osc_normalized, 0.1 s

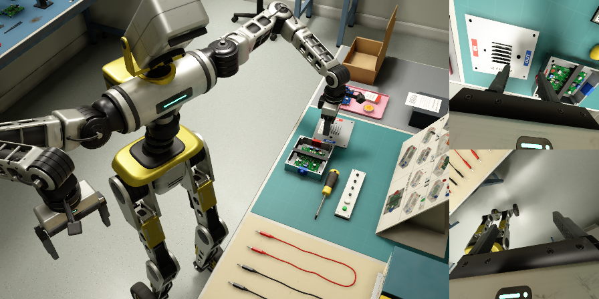R 310 -394 1199, 0 0 -100, 0 -100 0, 110. L 260 509 922, 0 0 -100, 43 -90 0, 55. Base. Camera 936 -515 2005, -54 45 -71, 65 76 -2

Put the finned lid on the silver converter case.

[0.000, 0.000, 0.000, 0.000, 0.000, 0.000, -1.00, -0.024, 0.096, -0.020, -0.003, 0.000, 0.012, 0.00, 0.000, 0.000, 0.000]
